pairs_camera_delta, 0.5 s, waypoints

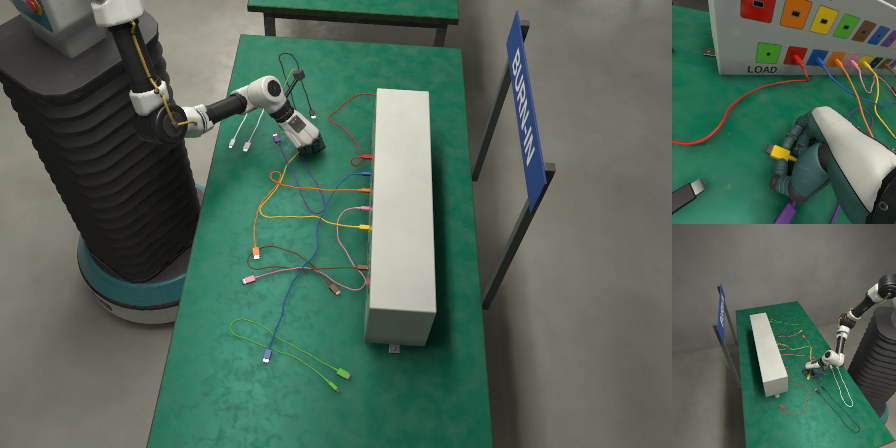R -64 -223 1803, 18 38 91, 72 58 -38, 6, tips 18 29 105, 19 56 107, 6 44 74, -10 40 66, -21 39 59. Base. Camera 1344, 3 -57 -82

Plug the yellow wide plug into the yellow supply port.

position x=+2 y=-5 z=-15 rotation rx=-0.5 ry=+0.3 rz=+1.6 grip=-6 thumb thumb_x=+2 thumb_y=+21 thumb_z=-9 index index_x=+5 index_y=-20 index_z=-13 middle middle_x=+0 middle_y=+0 middle_z=-5 ring ring_x=+0 ring_y=+0 ring_z=-5 little little_x=+1 little_y=+1 little_z=-4 | base forward=+0 left=+0 turn_left=+0.0
